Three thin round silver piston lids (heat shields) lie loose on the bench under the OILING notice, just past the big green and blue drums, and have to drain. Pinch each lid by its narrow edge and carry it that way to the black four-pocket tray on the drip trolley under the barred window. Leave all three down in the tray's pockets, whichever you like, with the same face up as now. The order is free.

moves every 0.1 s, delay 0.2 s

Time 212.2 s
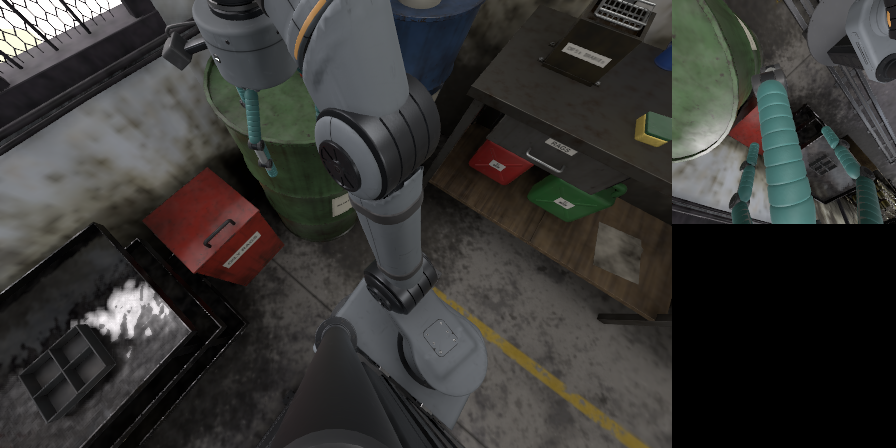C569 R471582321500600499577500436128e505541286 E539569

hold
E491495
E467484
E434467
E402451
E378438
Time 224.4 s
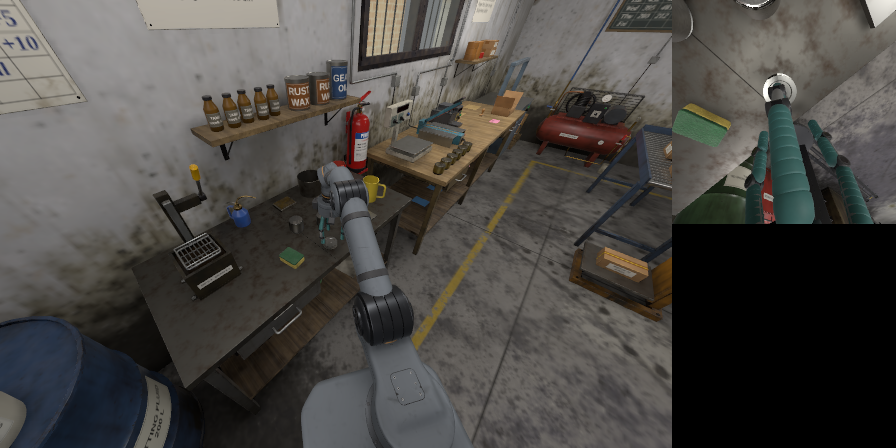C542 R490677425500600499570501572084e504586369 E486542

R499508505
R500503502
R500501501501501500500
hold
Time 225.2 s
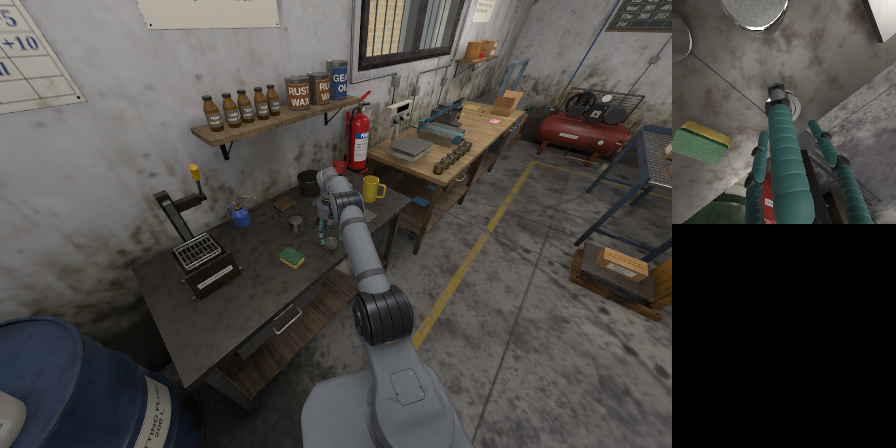C542 R489683429500600500570500571084e503597373 E486542

R500513500
R500509500
R500506501
hold
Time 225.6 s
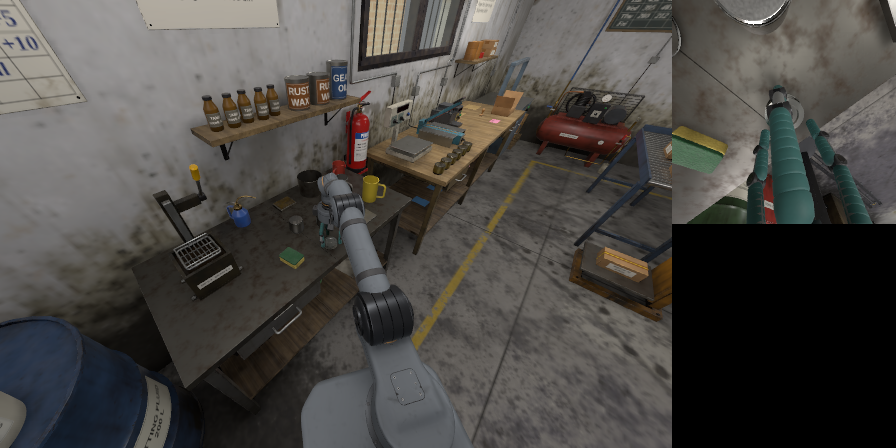C542 R489689429500600500570501572077e504600374 E486542

hold
R500500500500500500479
hold
hold
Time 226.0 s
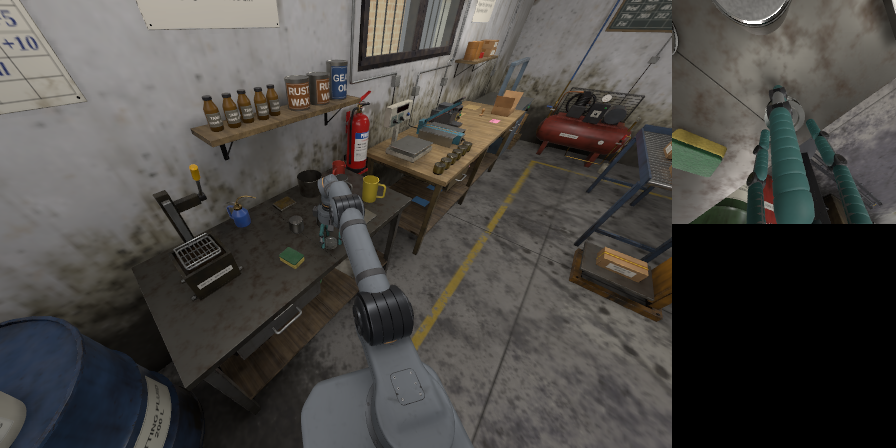C542 R489690429500600500570500572077e504601374 E486542

hold
hold
hold
hold
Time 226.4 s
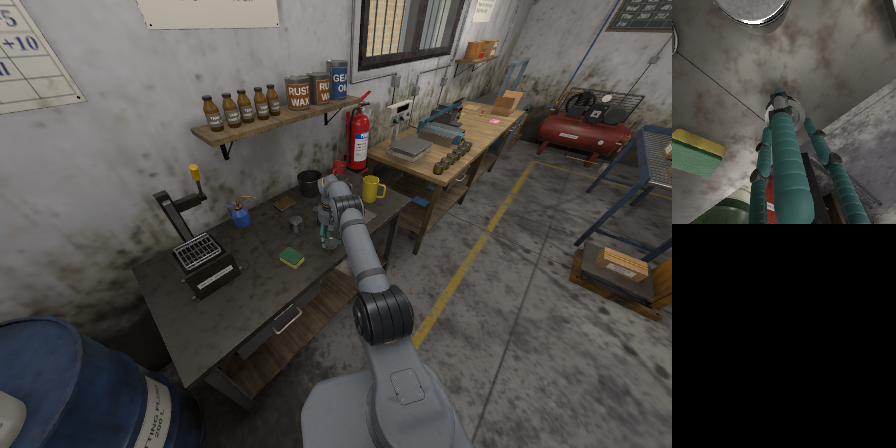C542 R489690429500600500570500572065e504601374 E486542

hold
hold
hold
R500494500
R500487500
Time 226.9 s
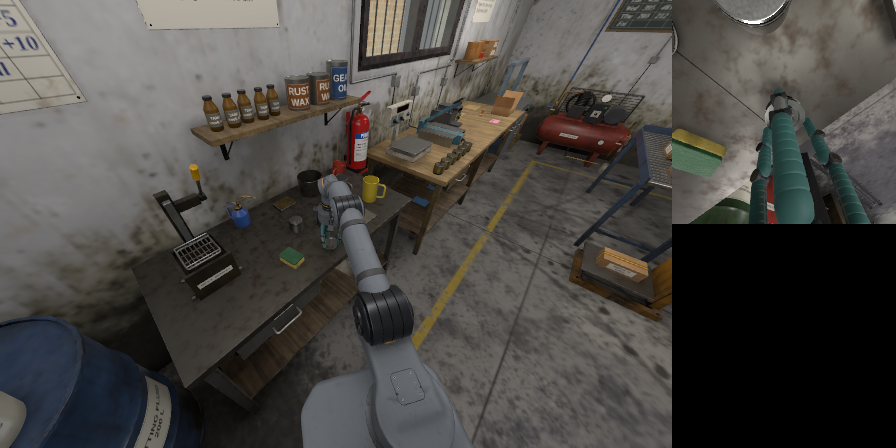C542 R489690429500600500570500572064e504601374 E486542

R500477499
R500468499
R501460496
R502457494500501499500
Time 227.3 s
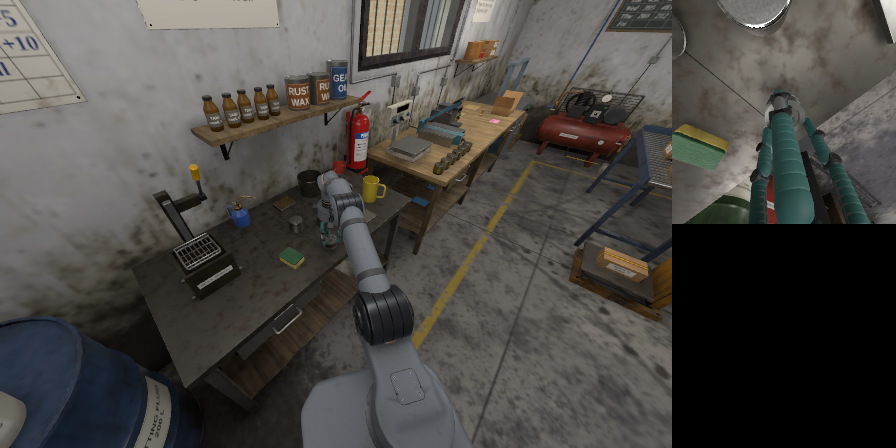C542 R489685429499600500570500572064e504598373 E486542

R502465492
R501477493
R501489496
hold
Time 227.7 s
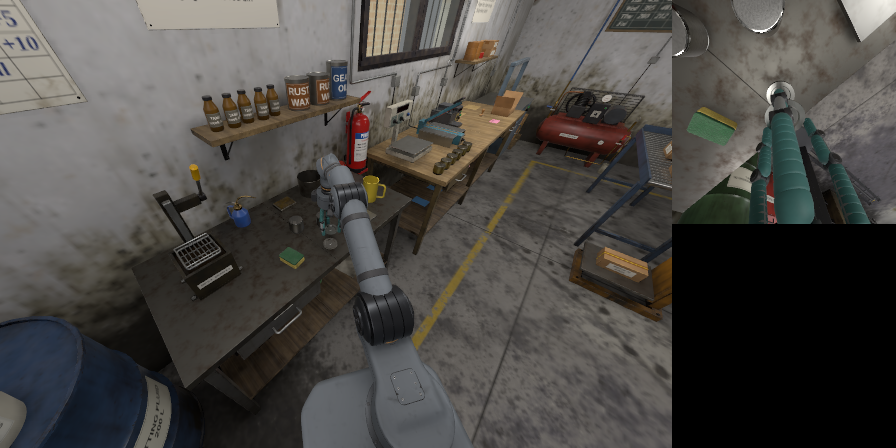C542 R489668427500600501570499571064e504588370 E486542

hold
hold
hold
B499499502
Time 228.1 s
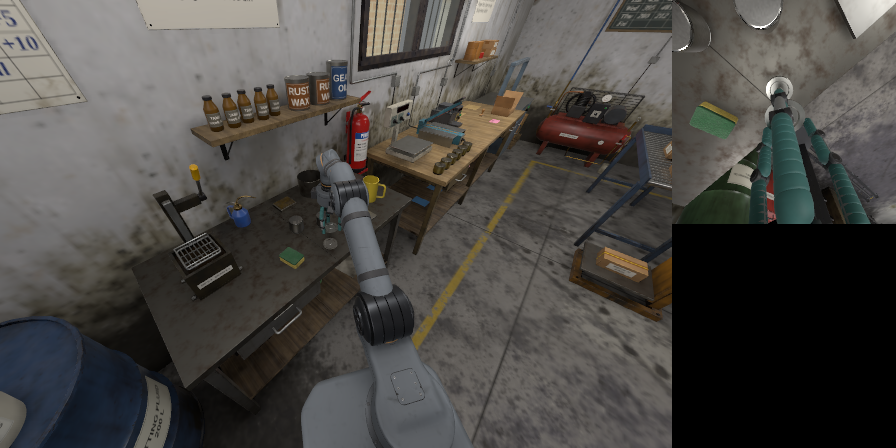C542 R489665426500600500570500571064e505586369 E486542

B497498506
B495497510
B493496514
B490494518
B488493522
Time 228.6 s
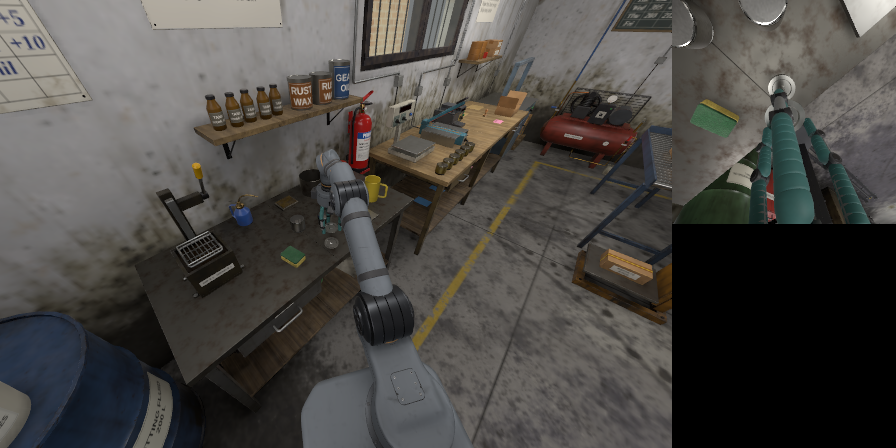C542 R489665426500600500570500571064e505586369 E486542

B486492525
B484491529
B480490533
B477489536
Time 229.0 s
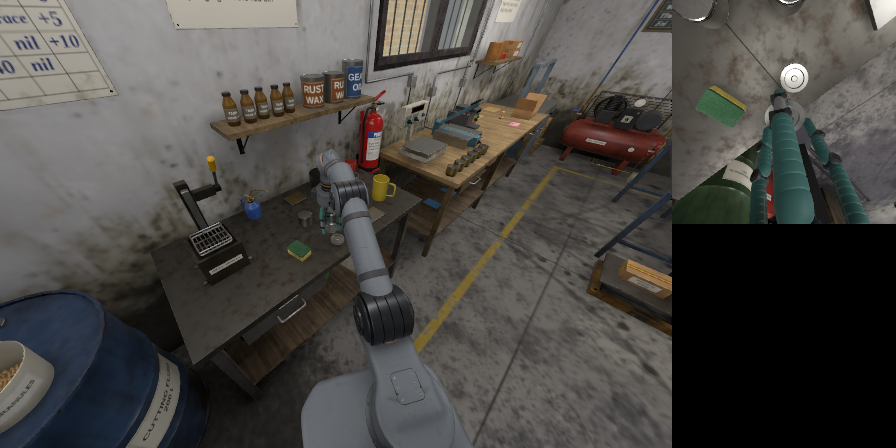C542 R489665426500600500570500571064e504586368 E486542

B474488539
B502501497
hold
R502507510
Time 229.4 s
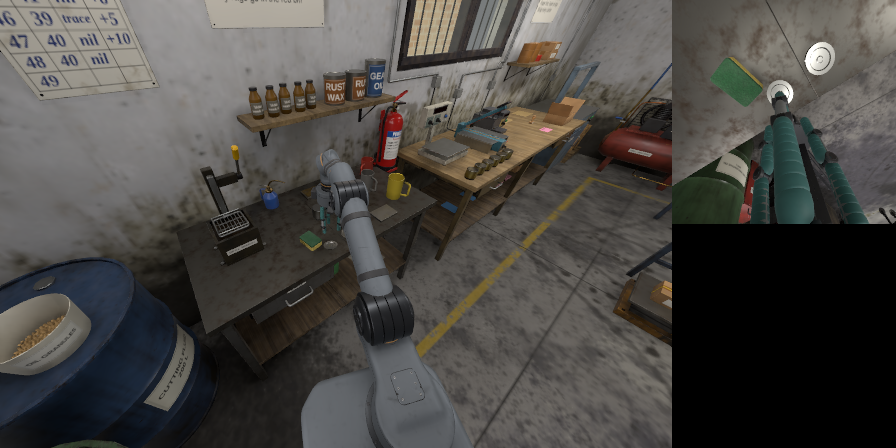C542 R489665426500600500570500571056e505586369 E486542

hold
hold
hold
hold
